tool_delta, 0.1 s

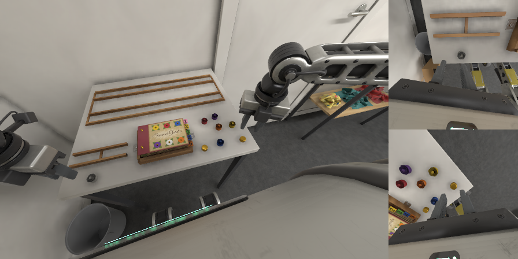R 184 345 256, 0 100 0, 96 0 -26, 32. L -344 345 99, 0 100 0, 100 0 0, 34. Base. Head -17 55. Camera 1209, 0 82 58, 100 0 0

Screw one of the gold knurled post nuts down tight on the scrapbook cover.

R501499501500500500500 L502499501500500500500 B493501492
